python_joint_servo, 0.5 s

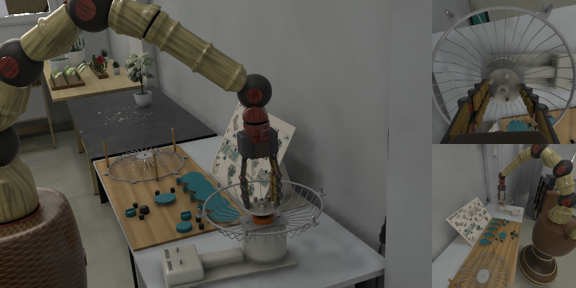R joints 22 29 20 78 1 52 73, 649 -248 907, 0 1 -100, -99 11 0, 60. Torso joints 168. Base. Camera 207 -1337 1476, 28 90 -33, 94 -32 -8
arm.servo_j([0.387, 0.514, 0.354, 1.355, 0.015, 0.914, 1.281])
arm.gripper.move(0.060)
torso.move(0.168)
base.move(0.000, 0.000, 0.000)

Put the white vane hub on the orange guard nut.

arm.servo_j([0.387, 0.527, 0.364, 1.354, 0.014, 0.892, 1.281])
arm.gripper.move(0.052)
